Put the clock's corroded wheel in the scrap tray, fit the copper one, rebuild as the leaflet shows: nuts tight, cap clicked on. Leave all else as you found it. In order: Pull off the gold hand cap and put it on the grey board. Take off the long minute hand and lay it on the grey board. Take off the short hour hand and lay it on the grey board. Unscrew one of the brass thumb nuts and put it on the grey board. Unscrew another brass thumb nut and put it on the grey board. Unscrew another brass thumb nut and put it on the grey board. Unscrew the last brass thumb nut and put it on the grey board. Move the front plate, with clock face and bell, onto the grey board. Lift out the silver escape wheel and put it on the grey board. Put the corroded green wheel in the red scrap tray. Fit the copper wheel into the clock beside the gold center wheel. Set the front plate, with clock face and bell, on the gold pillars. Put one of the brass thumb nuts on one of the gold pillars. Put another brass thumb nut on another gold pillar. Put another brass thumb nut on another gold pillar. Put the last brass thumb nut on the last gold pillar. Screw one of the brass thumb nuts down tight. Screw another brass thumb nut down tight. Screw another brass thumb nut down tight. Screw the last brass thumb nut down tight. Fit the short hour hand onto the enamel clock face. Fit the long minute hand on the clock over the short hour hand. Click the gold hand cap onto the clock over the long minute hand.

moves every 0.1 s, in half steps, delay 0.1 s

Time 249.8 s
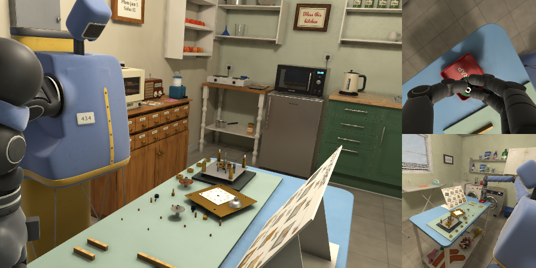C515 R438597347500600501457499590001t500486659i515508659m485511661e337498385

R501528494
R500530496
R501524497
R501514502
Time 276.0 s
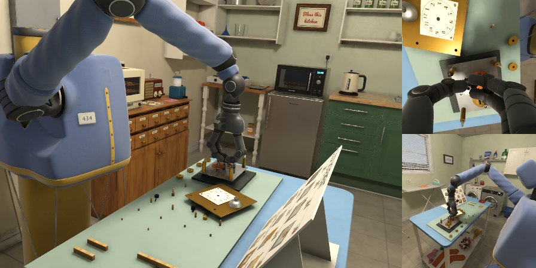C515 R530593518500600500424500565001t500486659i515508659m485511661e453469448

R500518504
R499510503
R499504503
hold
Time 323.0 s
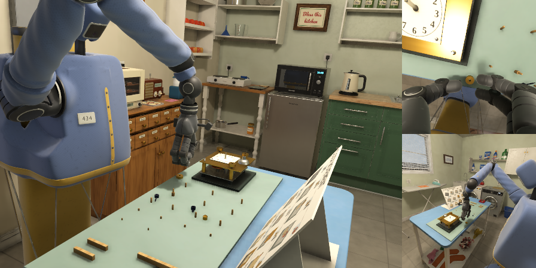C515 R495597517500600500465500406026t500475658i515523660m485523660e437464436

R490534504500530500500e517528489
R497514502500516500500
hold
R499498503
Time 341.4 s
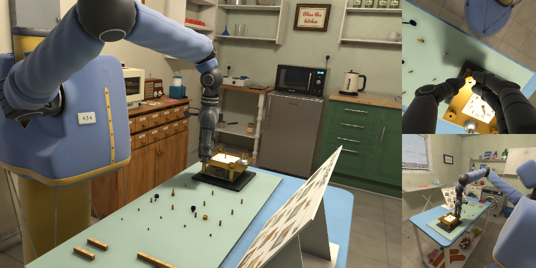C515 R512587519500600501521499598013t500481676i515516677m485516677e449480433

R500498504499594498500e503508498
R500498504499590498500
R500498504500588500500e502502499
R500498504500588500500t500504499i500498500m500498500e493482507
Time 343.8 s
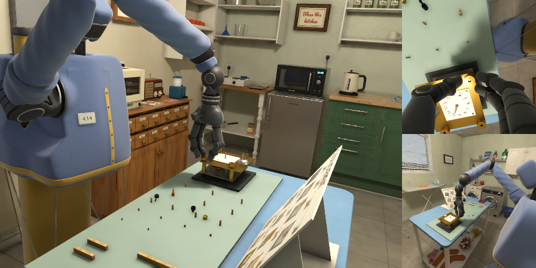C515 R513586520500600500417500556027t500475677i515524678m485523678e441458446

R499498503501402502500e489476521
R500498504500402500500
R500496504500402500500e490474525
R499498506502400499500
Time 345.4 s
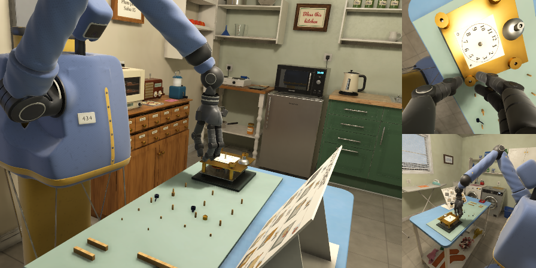C515 R512587520500600499573500432022t500477677i515522678m485522678e431437472

R498500501500458500500t500505500i500494500m500496500
Rt500500499i500494500m500496500
Rt500499500i500499500m500496501
Rt500504499i500497499m500499500
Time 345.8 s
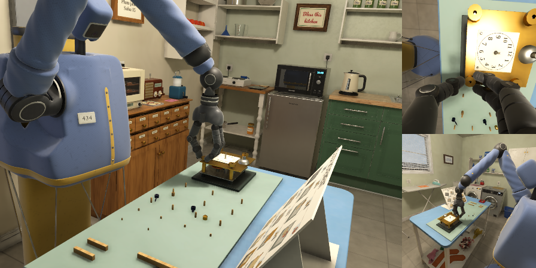C515 R512587520500600499589499455016t500480677i515517679m485518678e430435474

R499500503500520500500t500508498i500496498m500499499
R498498504500558500500t500511497i500494498m500497498e508514479
R500498504500588500500t500509497m500496498
R502498503500600500500i500493497m500495498
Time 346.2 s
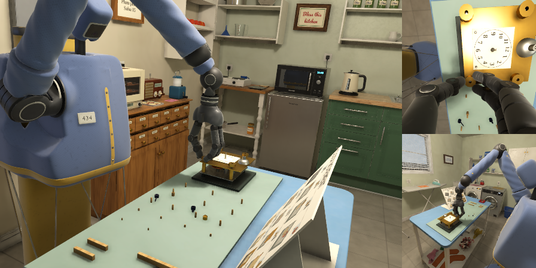C515 R512587520500600500579500439013t500482676i515517678m485518678e431437472

R501498502500602500500e515526464
R501498502498600501500
R501498502497600499500
R501498502497600499500
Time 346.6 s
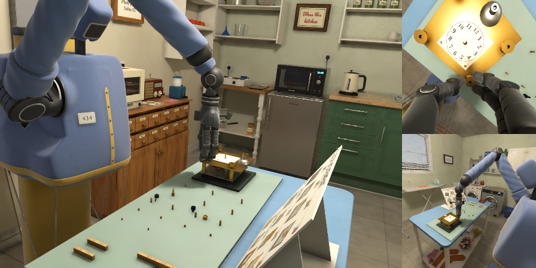C515 R512587520499600500516500401013t500482677i515516678m485517677e434442464

R501498502498600501500e516528469
R501498502498602501500
R500498500497600499500
R498498501499598498500e511526472
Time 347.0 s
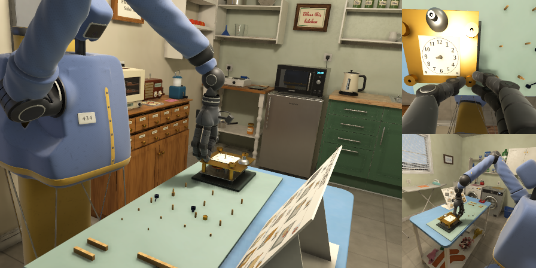C515 R513587520499600500436500423013t500482677i515516678m485517677e437449455

R498498501500600500500
R498496501498600501500
R498498501498598501500e514528477
R498498501498600501500
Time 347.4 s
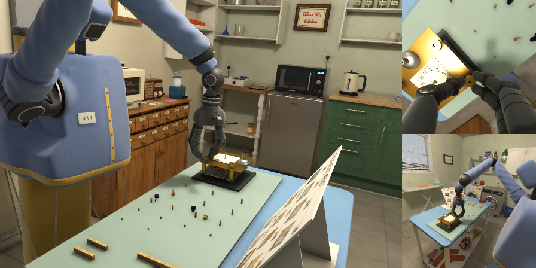C515 R513587520500600501403500478013t500481677i515516678m485516677e439454450

R497498502498600501500
R498498501498600501500e513526480
R498498504498598501500
R498498504497596499500
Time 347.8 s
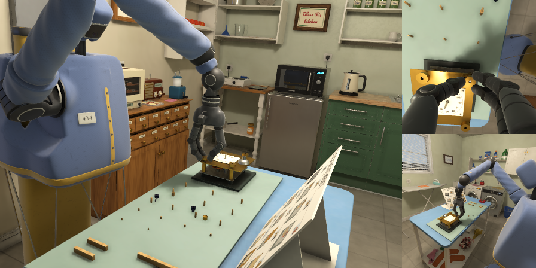C515 R513587519500600501419499559013t500481677i515516678m485517677e442461444

R498498504499594498500e510526482
R498498504500596500500
R498496504500596500500e511526484
R498498504500596500500
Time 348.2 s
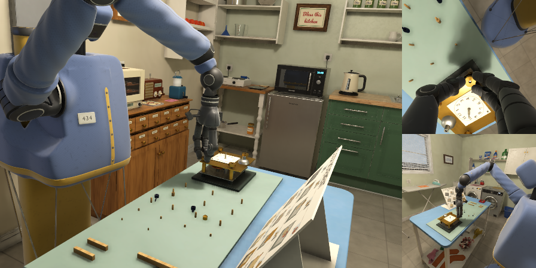C515 R513587519501600501469500595013t500481677i515516678m485516677e443465440

R499496506500594500500e510524486
R499496506500596500500
R499498506500596500500
R500498504500596500500e510524489
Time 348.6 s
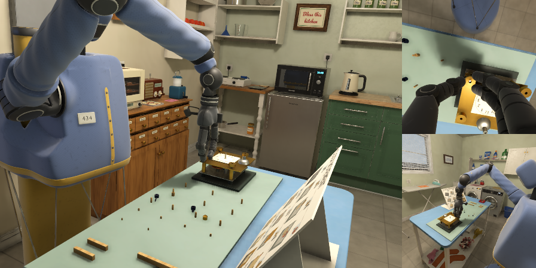C515 R512587519501600500539499592013t500481677i515516678m485516677e445470437

R500498504500594500500
R500496504500596500500t500505498i500497499m500498499
R500496504500596500500t500501500i500499500m500499500e511522491
R500498504500588500500t500499500i500501500m500501500
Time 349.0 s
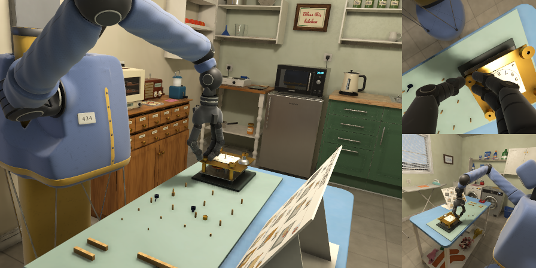C515 R512587520501600500594499535013t500481677i515516678m485516677e448476435

R500496504500550500500t500498500i500503500m500503500e501500502
R499494503500504500500t500497500i500504500m500504500e490474514
R499494503500460500500t500495499i500507500m500506500e482458521
R499494503500430500500
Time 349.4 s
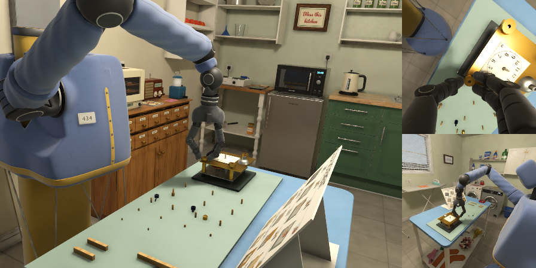C515 R512587520500600500600500507018t500478677i515518678m485518677e447474436

R500494500500416500500m500503501e488478510
R500498500500408500500t500499500m500502501
R501498502500404500500e490478511
R501498502500406500500
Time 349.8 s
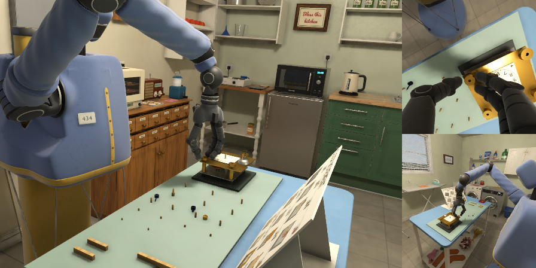C515 R512586520500600500572500569027t500474676i515523678m485524678e444466440

R501496502500412500500e497494502
R499498503500408500500
R501500502500404500500
R500498504500402500500e492482514
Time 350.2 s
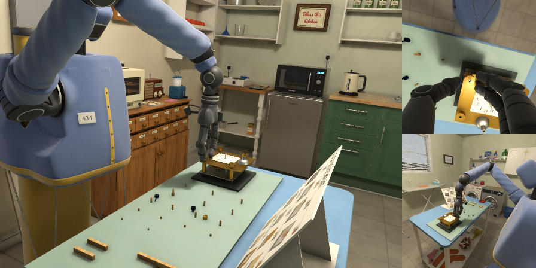C515 R512586519501600500521500598027t500474676i515524678m485524678e443464441

R500498504500402500500
R500496504500402500500e490476518
R501498502501400502500
R501498502500400500500e489476521
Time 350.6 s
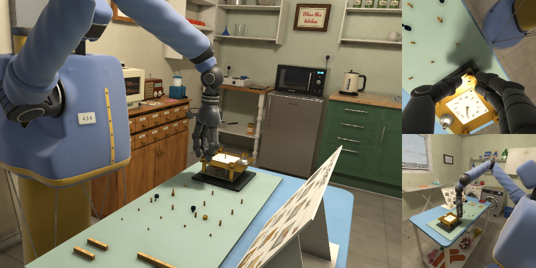C515 R513586520500600500449500586027t500474676i515524678m485524678e441459445

R501500502500400500500
R499496506500402500500e491474523
R499498506500402500500
R500498504502402499500e490474525
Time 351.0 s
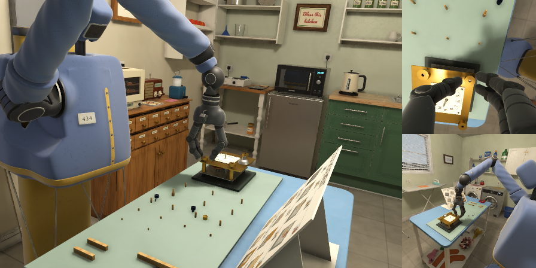C515 R513586520500600500402500519027t500474676i515524678m485524678e438452451

R499498503503400501500
R499496503500400500500
R498498504500402500500e490476530
R498498504500402500500
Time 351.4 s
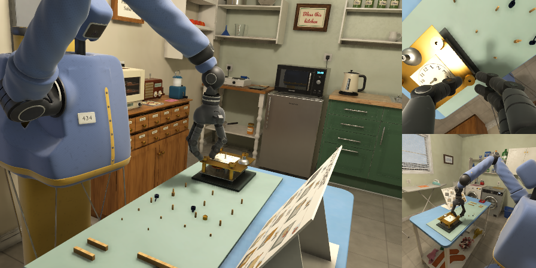C515 R513586520500600500415500448027t500474676i515524678m485524678e436446458

R498496504502400499500e489476531
R499498503502402499500
R499498503500402500500
R498498504500400500500e491480534
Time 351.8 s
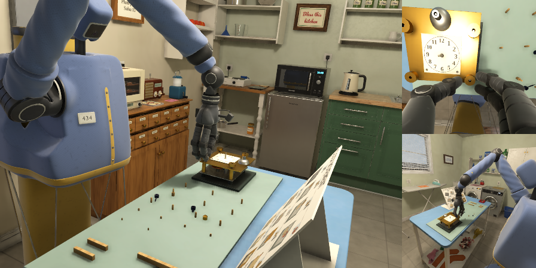C515 R513586520500600500464500407027t500474676i515524678m485524678e434442463

R498498504501402502500
R497500502501402502500e489480535
R498500501502402499500t500501500i500499500m500498500
R498500501502400499500t500505500i500495500m500495500e491480534
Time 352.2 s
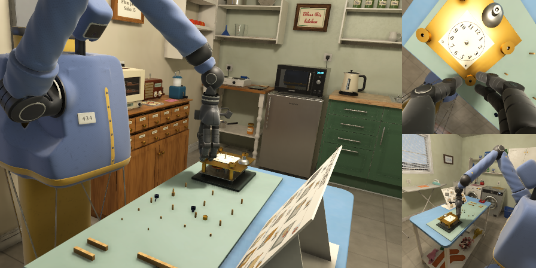C515 R512587520499600499545500411027t500474676i515524678m485524678e431436473

R497502499500402500500
R498502501500422500500t500504500i500495500m500495500
R499500503500464500500t500504500i500495500m500495500
Rt500504500i500495500m500499500
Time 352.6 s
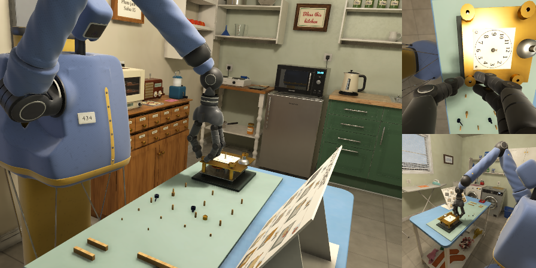C515 R512587520500600499587499451018t500479676i515519678m485519678e429433478

R498500501500500500500t500501500i500495500
Rt500502499i500499499m500497499
Rt500505498i500497498m500494498
R499498503500522500500t500507498i500495498m500493498
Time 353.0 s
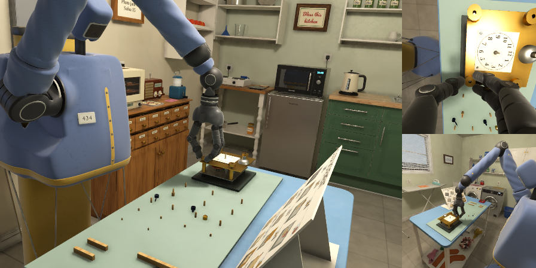C515 R512587520500600500589500455015t500480677i515517679m485518678e429433478

R500498504500562500500t500505498i500496498m500495498e509514477
R500498504500590500500
R502498503498600501500t500505498i500496499
R502498503498600501500t500506498m500495499e517524463
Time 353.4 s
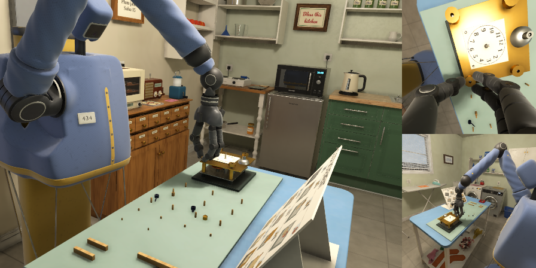C515 R512587520500600500558500418013t500481676i515516678m485516678e431437472

R501498502497600499500i500495499m500495499
R499498503497600499500
R501498502500600500500t500507497i500495498m500495498e514528463
R501498502500600500500
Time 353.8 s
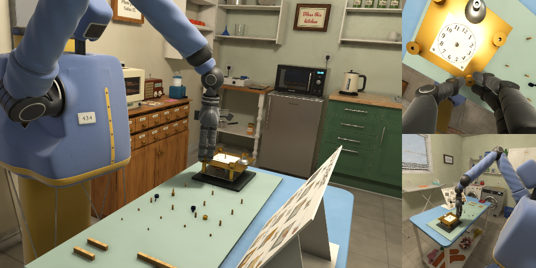C515 R513587520499600500486500401013t500481676i515516678m485516678e434442464

R501498502497600499500
R501498502497600499500e516528469
R499498503498600501500
R499498503500600500500e512528471
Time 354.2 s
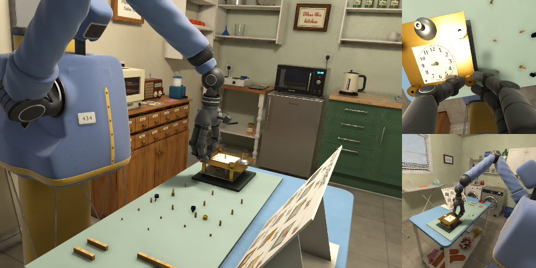C515 R513587520500600500428500430012t500481676i515516678m485515678e436446458

R501498502500600500500
R498498501497600499500
R498498501498600501500e513526475
R499498503498600501500
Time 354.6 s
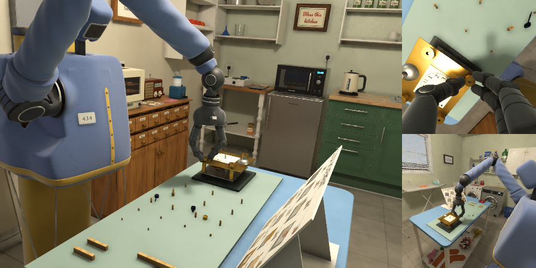C515 R513587520500600501400500499012t500481676i515516678m485515678e438452451

R499498503498598501500
R498498501500600500500e512530474
R498498501499600498500
R498498504497600499500
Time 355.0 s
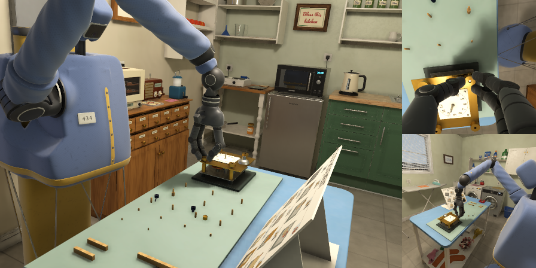C515 R513587519500600501433499574012t500481676i515516678m485516678e441459445

R498498504498596501500e512528481
R498498504500594500500
R498498504500596500500e510526482
R498498504500598500500
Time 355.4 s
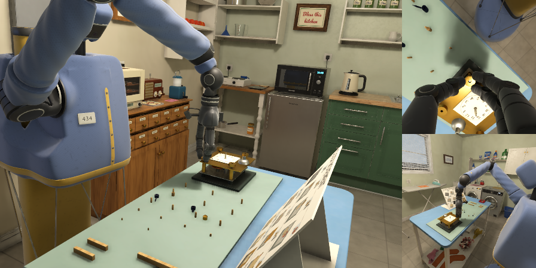C515 R512587519501600500489500599012t500481676i515515677m485515678e442463442

R498498504498596501500e512524485
R499498506500596500500
R499498506500596500500e511524488
R499500503500596500500t500504499i500499500m500499500
